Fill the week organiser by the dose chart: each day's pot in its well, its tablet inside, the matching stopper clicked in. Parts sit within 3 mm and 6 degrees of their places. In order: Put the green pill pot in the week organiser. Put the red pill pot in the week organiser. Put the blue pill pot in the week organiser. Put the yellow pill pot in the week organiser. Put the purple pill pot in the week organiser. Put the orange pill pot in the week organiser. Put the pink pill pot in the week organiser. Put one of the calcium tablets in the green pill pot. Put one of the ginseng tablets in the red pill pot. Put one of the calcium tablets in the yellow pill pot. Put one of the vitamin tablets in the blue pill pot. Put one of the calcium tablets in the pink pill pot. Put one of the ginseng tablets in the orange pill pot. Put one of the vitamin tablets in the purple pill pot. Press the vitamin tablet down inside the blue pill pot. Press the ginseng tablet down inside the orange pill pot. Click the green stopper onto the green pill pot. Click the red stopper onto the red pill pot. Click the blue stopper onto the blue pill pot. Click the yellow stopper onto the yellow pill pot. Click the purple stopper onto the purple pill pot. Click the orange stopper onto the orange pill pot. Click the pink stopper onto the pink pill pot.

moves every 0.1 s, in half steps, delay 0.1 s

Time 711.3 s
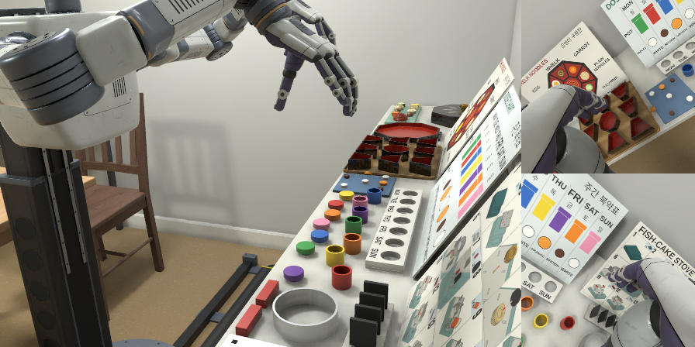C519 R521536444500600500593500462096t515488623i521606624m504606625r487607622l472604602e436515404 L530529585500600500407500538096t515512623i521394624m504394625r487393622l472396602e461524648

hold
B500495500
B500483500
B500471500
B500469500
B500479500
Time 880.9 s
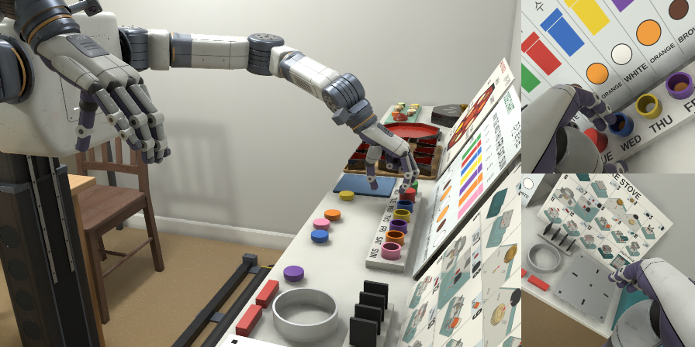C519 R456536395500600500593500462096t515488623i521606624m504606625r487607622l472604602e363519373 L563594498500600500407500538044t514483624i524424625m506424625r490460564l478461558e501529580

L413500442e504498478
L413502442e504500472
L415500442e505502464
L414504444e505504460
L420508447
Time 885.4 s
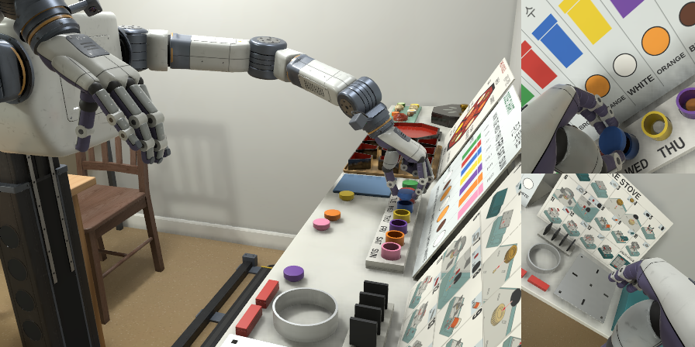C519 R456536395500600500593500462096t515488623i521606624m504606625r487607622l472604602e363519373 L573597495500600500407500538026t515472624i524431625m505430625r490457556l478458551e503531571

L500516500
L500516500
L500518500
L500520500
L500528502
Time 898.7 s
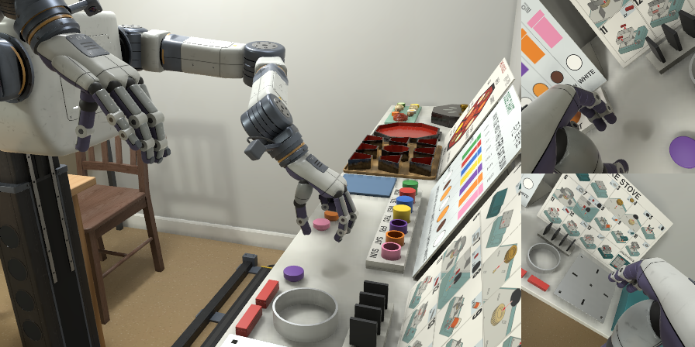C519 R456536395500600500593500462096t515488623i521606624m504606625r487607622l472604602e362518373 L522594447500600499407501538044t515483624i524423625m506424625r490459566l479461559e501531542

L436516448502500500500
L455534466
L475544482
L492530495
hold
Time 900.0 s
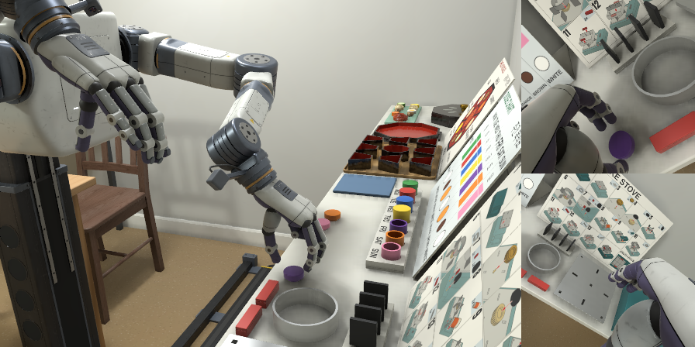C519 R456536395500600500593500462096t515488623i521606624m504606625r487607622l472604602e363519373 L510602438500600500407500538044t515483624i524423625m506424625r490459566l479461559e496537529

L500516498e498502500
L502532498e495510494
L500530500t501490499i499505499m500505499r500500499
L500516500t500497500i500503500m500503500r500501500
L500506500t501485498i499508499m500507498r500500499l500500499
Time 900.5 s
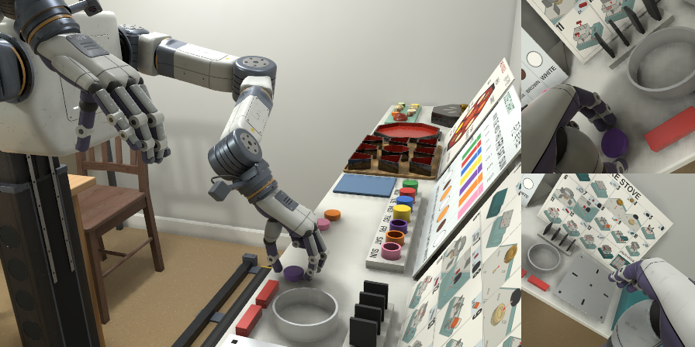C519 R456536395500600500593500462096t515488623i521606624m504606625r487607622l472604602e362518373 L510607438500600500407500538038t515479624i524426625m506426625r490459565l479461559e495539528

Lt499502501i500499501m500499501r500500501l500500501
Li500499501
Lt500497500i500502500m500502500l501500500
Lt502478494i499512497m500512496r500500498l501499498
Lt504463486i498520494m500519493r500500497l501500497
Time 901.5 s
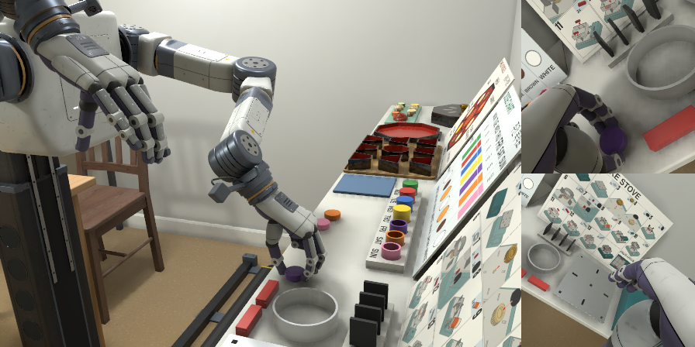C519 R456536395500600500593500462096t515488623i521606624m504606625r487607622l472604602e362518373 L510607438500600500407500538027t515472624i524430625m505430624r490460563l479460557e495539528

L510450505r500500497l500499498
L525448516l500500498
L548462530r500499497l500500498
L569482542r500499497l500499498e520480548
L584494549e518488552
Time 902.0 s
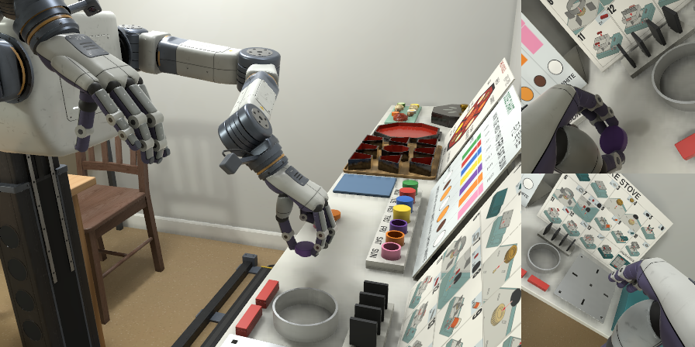C519 R456536395500600500593500462096t515488623i521606624m504606625r487607622l472604602e362518373 L517596442500600500407500538026t515472624i525431625m507430625r490460559l479460554e498534533

L588498554e516492552
L588500554r500499499l500499498e514492549
L588500554
L588498552
L588496552r499499499
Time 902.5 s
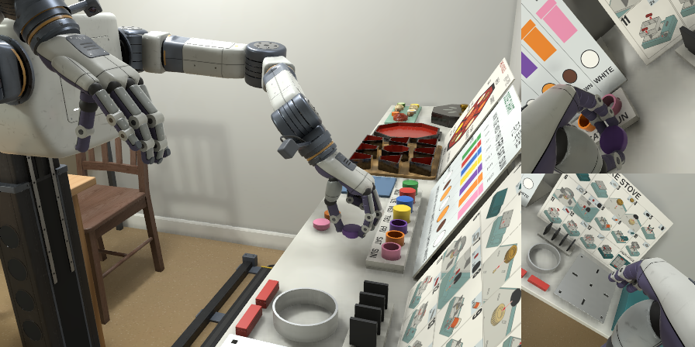C519 R456536395500600500593500462096t515488623i521606624m504606625r487607622l472604602e363519373 L540596456500600500407500538026t515472624i525431625m507430625r490458557l478458551e502532545

L586498554
L582498549e502496522
L570500544e500496518
L551500533e501498510
L532500521
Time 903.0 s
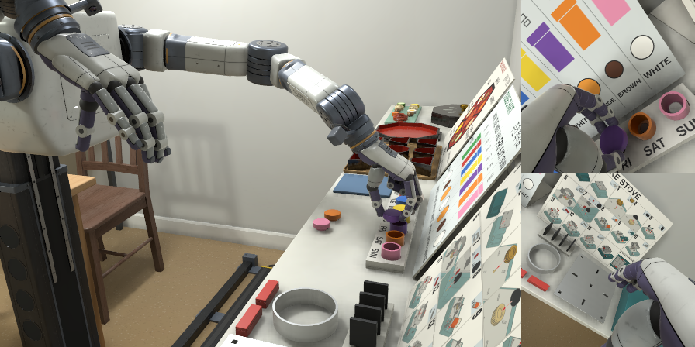C519 R456536395500600500593500462096t515488623i521606624m504606625r487607622l472604602e362518373 L560595469500600500408500538026t515472624i525431625m507430625r490458556l478458551e502531552

L515498507
hold
hold
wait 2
Lt506461482r500499500
L498502500
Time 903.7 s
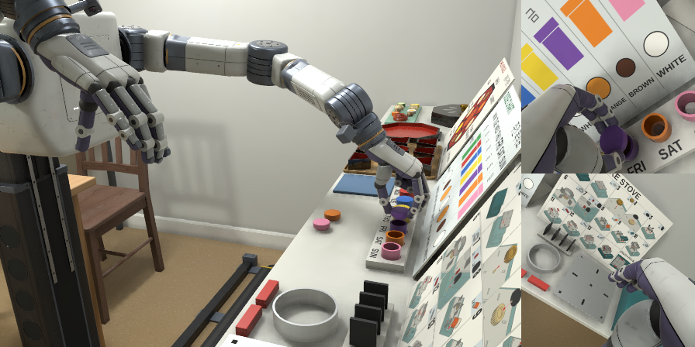C519 R456536395500600500593500462096t515488623i521606624m504606625r487607622l472604602e363519373 L563595471500600500407500538026t515472624i525431625m507430625r490458556l478458551e503531553

hold
hold
hold
L500510502498500500500
L497518506498500502500
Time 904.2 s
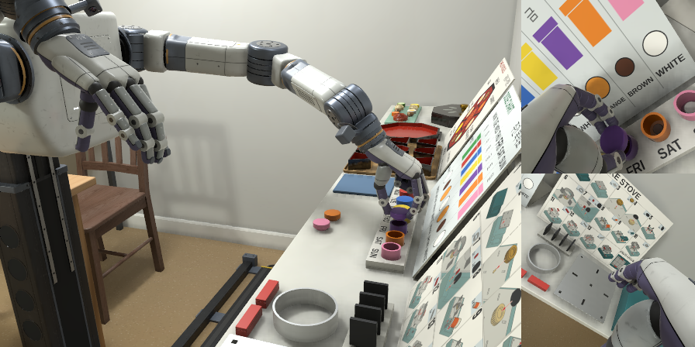C519 R456536395500600500593500462096t515488623i521606624m504606625r487607622l472604602e363519373 L563595471500600500407500538026t516472624i525430625m507431625r490457556l478458551e503531553

L497520506
L500516502
L500516500
L500516498
L500522500
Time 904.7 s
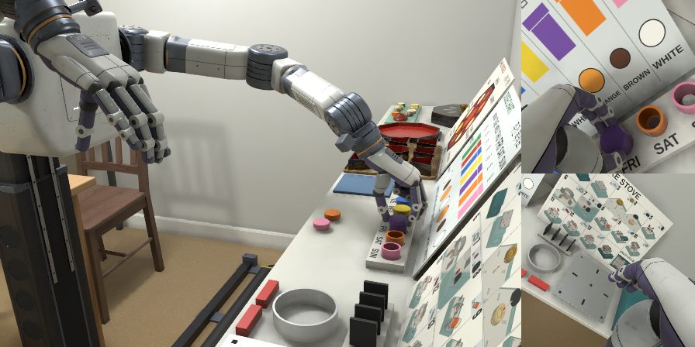C519 R456536395500600500593500462096t515488623i521606624m504606625r487607622l472604602e363519373 L563600471500600499407500538026t516472624i525431625m507431625r490457556l478458551e502534553

L500530500500500500500
L500536500
L500540500
L500540502
L500538502t504461482
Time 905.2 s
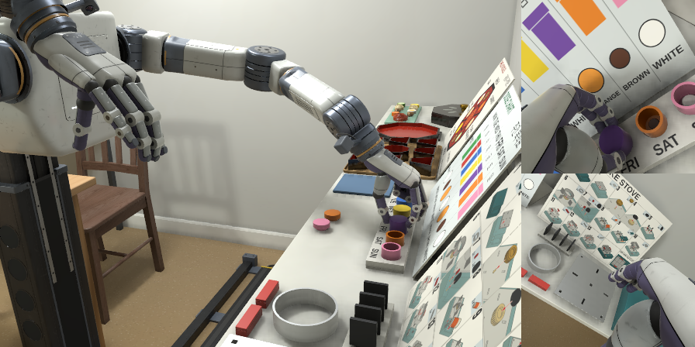C519 R455536396500600500593500462096t515488623i521606624m504606625r487607622l472604602e363519373 L563600471501600498407502538026t516472624i525431625m507431624r490457556l478458551e502535553

L500524500
L500510500
L500502500
L498494500
L498490500
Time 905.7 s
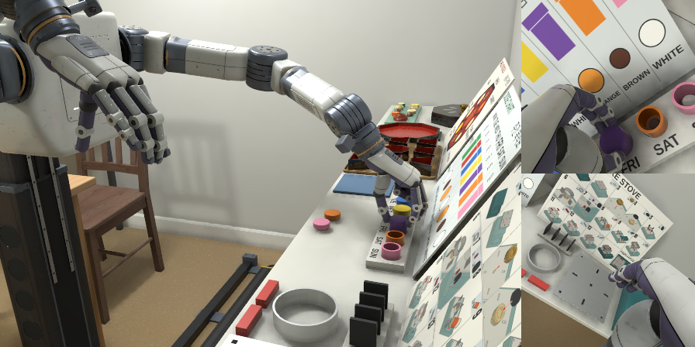C519 R456536395500600500593500462096t515488623i521606624m504606625r487607622l472604602e362519373 L563600471500600499407500538026t515472624i525431625m507431624r490457556l478458551e502535553

L500488500e502486500
L500490500
hold
hold
hold
L498506500
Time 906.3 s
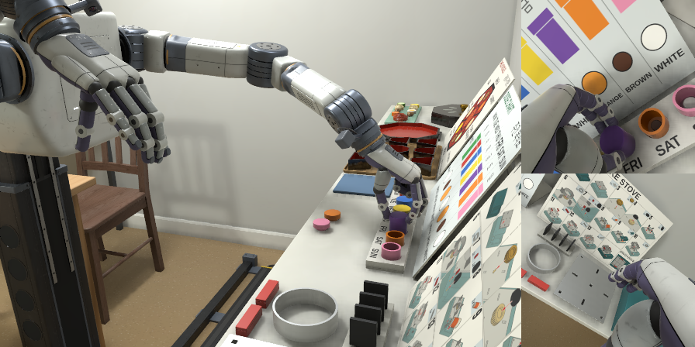C519 R456536395500600500593500462096t515488623i521606624m504606625r487607622l472604602e363519373 L563598471500600499407500538026t515472624i525431625m507431625r490457556l478458551e502533553

L498510502
L500510502
L500508500t503470488i497516496m499515495
Lt501489498i499506499m500505499
Lt500501500i500499500m500499500
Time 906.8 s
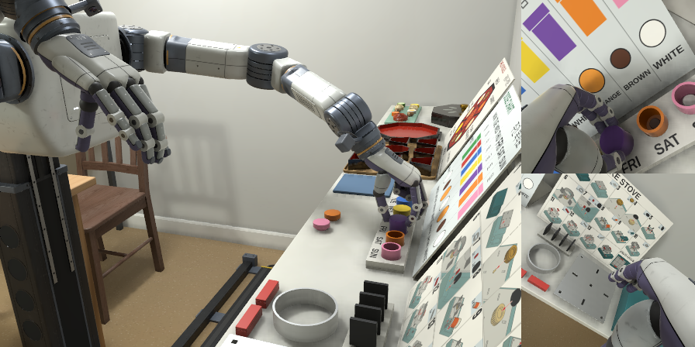C519 R456536395500600500593500462096t515488623i521606624m504606625r487607622l472604602e363519373 L563600471500600499407500538027t515472624i525430625m507430625r490457556l478458551e502534553

Lt500503500i500497500m500497500
Lt500503500i500496500m500496500
hold
L500498500t500509500i500495500m500494500r500501501l500501501
L498482502t500507500i499498500m500497500r500500503
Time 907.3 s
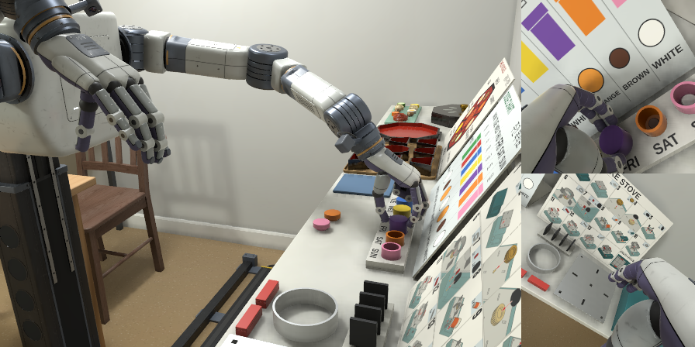C519 R456536395500600500593500462096t515488623i521606624m504606625r487607622l472604602e363519373 L563600471500600499407500538035t515476624i525426626m506426625r490457556l478458551e502534553

L493466507m500499500r500501504l500501504
L478468522i499500500r500501503l501503505
L459482539r500502506l501501506
L443494553
L434498563r500501505l500499503e497488584
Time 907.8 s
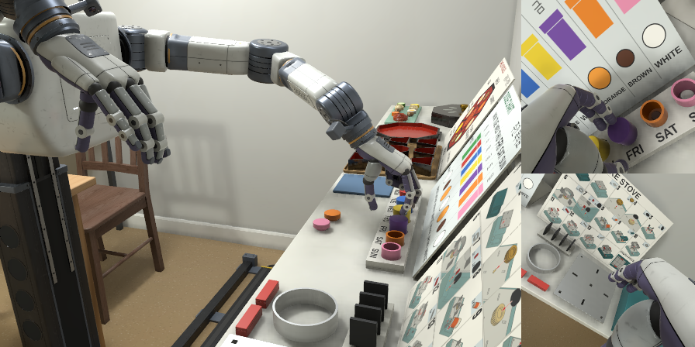C519 R456536395500600500593500462096t515488623i521606624m504606625r487607622l472604602e362519373 L558594475500600499407500538044t515483624i524424626m506424625r490459561l478461556e503531561

L428500568r500500502e493488584
L428502566e489490577
L433510560r500500501e486500567
L441520553l501501501
L461534537502500502500
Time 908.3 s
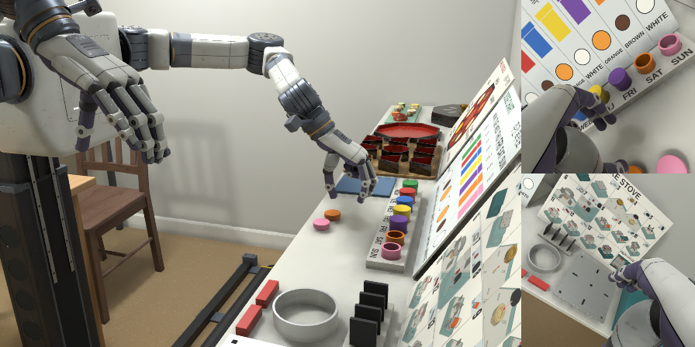C519 R456536395500600500593500462096t515488623i521606624m504606625r487607622l472604602e362519373 L540595492501600499407501538044t515483624i524424626m506424625r490459566l478460559e501529582

L480542518
L494530505
L498512500
hold
hold
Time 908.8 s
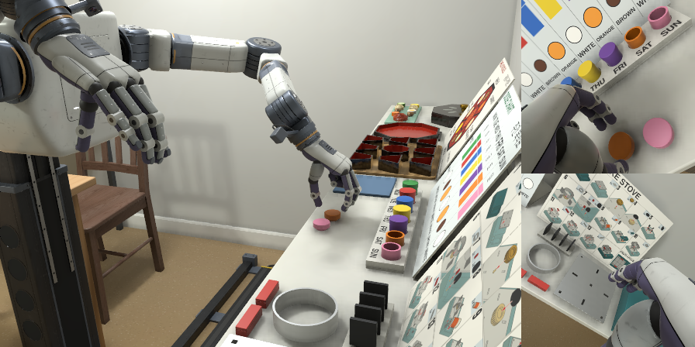C519 R456536395500600500593500462096t515488623i521606624m504606625r487607622l472604602e362519373 L534602497500600500407500538044t515483624i524424626m506424625r490460566l479461560e499532587

L500518502
L502532502t500499500i500501500
L500530500t501489498i500506499m500505499r500500499l500500499
L500516498t500497500i500503500m500503500l500499500
Lt501485498i499508499m500507499r500500498l500499499
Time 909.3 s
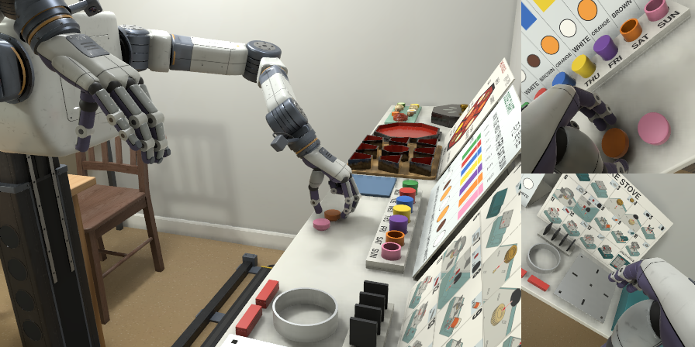C519 R456536395500600500593500462096t515488623i521606624m504606625r487607622l472604602e362519373 L534607497500600500407500538036t515478624i524427625m506426625r490460566l479461559e499535586

Lt499503501i500499501m500500501r500500501l500500501
Lt500498500i500504500m500504500r500500501
Lt500496499m500503499l501500500
Lt502478494i499512497m499511497r500500497l501500498
Lt503466487i498516495m499516494
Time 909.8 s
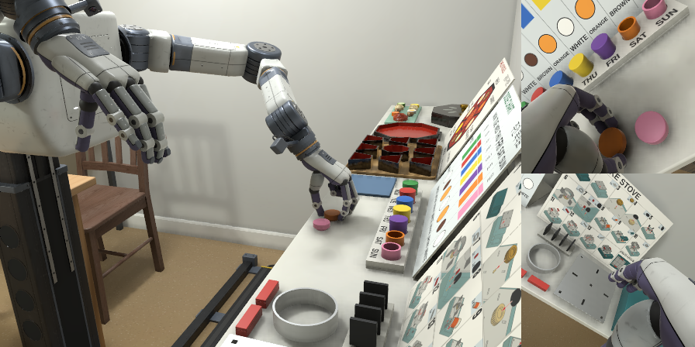C519 R456536395500600500593500462096t515488623i521606624m504606625r487607622l472604602e362519373 L534607497500600500407500538030t515475624i524431625m506429625r490460566l479461560e499535586

L500496500t503467487i498517495m499517494l501500497
L500472500t503466486i498518494m500518493r500500497
L502446498m500519493l501500497e504470504
L512436483t503465486i498519494r500500497e509462491
L523444464t504465485r500500497l500500498
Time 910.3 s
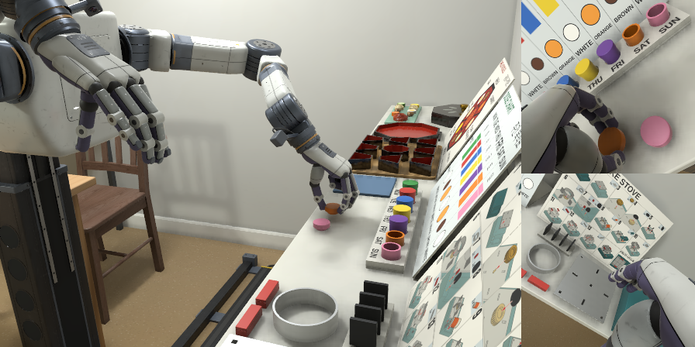C519 R456536395500600500593500462096t515488623i521606624m504606625r487607622l472604602e362518373 L534601497500600500407500538026t516473624i524432625m506430625r490460562l479461556e499532587

L540466435t504463484m499520492l500500498
L554488412t504462483r500499497l500500498
L559498401l500499498
L559500401500500498500
L559500403e500504386
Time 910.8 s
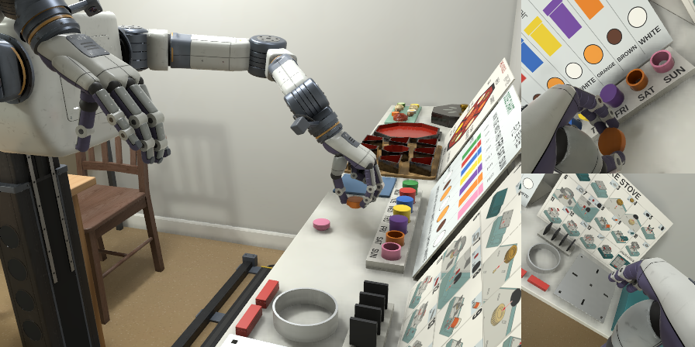C519 R456536395500600500593500462096t515488623i521606624m504606625r487607622l472604602e363519373 L545594480499600500407499538026t515473624i525433625m506430625r490460558l479460553e503530569

L556502410r500499499l500499499e491502389
L544506432
L528512456
L514510479t505462483r499499499l500499499
hold
